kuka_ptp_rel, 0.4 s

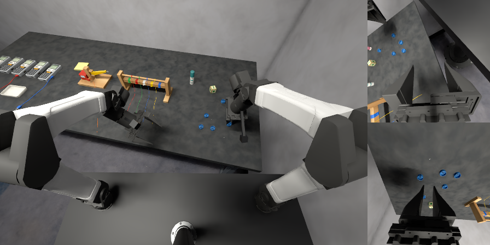R joints 16 5 112 44 94 19, 373 -207 117, 32 2 -95, 4 100 3, 22. L joints 9 3 121 55 49 67, 291 119 160, -9 -65 -76, -85 44 -28, 75. Camera 22 1 691, 52 1 -85, 1 -100 0

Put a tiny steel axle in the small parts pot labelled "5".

R: PTP_REL {A1 1.44, A2 22.44, A3 -23.72, A4 10.72, A5 1.18, A6 15.00}
R: GRIP(12.2)
